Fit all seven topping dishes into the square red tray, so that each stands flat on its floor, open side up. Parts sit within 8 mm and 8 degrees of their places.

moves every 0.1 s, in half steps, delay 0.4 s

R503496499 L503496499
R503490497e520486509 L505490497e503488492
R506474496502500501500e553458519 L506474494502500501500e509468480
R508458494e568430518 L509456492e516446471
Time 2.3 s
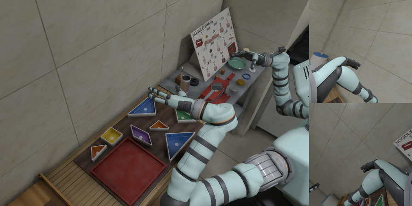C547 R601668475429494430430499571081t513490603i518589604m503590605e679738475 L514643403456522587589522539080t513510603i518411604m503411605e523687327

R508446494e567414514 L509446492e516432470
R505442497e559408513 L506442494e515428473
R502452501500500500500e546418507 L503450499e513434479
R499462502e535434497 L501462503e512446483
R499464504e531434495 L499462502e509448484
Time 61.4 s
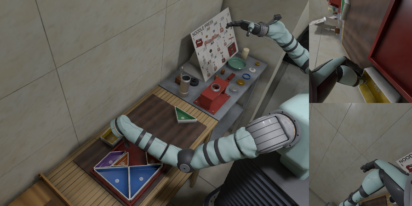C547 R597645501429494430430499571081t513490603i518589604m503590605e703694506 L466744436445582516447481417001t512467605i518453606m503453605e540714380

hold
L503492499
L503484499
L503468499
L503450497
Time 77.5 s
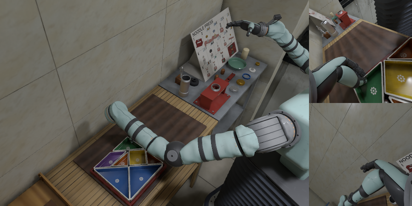C547 R597645501429494430430499571081t513490603i518589604m503590605e703693506 L486741421495593465437470428000t512467604i518456605m504455605e527697377

L503496499t500501500m500499500
L501494498t500501500i500498500m500498500
Lt500501499i500498500m500497500
Lt500502499i500497500m500497500
Lt500504499i500495500m500492500
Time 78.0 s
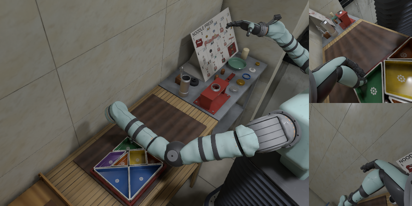C547 R597645501429494430430499571081t513490603i518589604m503590605e703694506 L486741422495594465437470428000t512468605i518455605m504456605e527697377

Lt500504500m500492500
Li500496501m500492501
hold
L504496499m500495501
L506496500
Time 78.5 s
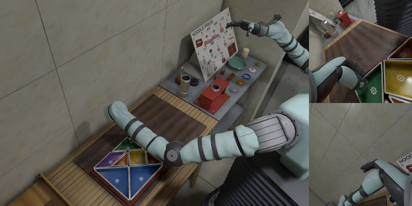C547 R597645501429494430430499571081t513490603i518589604m503590605e703694506 L485741421495593465437470428007t512471604i518452604m504452605e527697377

Lm500496502
hold
Lm500500501
Lm500503500
L503490499m500504499
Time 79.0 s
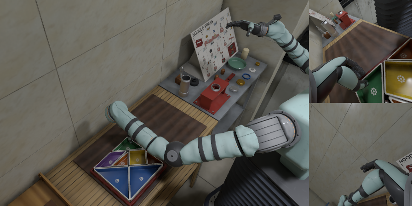C547 R597645501429494430430499571081t513490603i518589604m503590605e703694506 L486741422495593465437470428015t512474604i518447605m504446604e527697377

L503478499
L503456497t501506500i500494500m500495499
L506430496t501512500i500488500m500489500
L516416489t500516500i500483500m500485500
L535414476t500514500i500486500m500486500
L554422463
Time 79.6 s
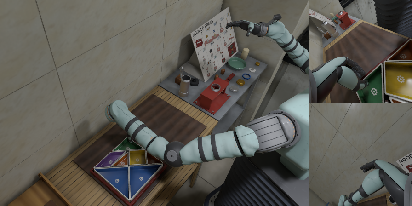C547 R597645501429494430430499571081t513490603i518589604m503590605e703694506 L486739422495593465437469428014t512474604i518447605m504447605e527697376

L568438453e502472417
L574454449e510480419
L574466449e514482425
L562478459
L543486472
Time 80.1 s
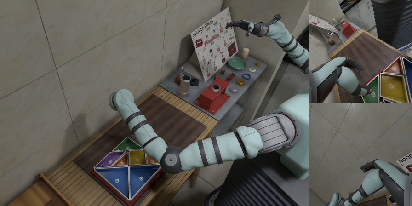C547 R596645501429494430430499571081t513490603i518589604m503590605e703694506 L493719417494593465438469428049t513491604i518429606m504429605e523687362

L524492485
hold
hold
hold
L505496497
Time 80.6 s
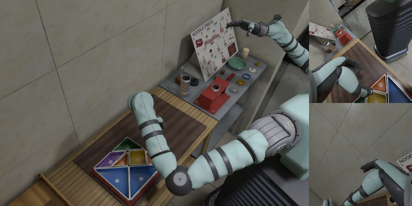C547 R597645501429494430430499571081t513490603i518589604m503590605e702694506 L510711406494593465438469428052t513493604i518428606m504428605e527682344

hold
L503496499
hold
hold
hold
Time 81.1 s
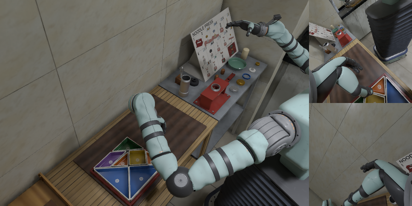C547 R596645501429494430430499571081t513490603i518589604m503590605e702694506 L511711405495593465437469428052t513493604i518428606m504428605e527682343

hold
hold
hold
hold
hold
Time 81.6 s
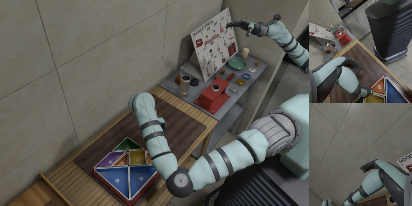C547 R596645501429494430430499571081t513490603i518589604m503590605e702694506 L511711405495593465437469428052t513493604i518428606m504428605e527682343

hold
hold
hold
hold
hold
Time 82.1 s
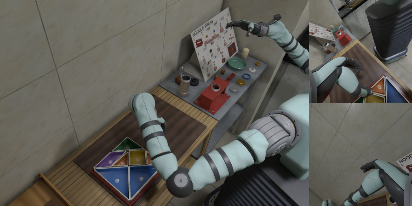C547 R596645501429494430430499571081t513490603i518589604m503590605e702694506 L511711405495593465437469428052t513493604i518428606m504428605e527682343

done
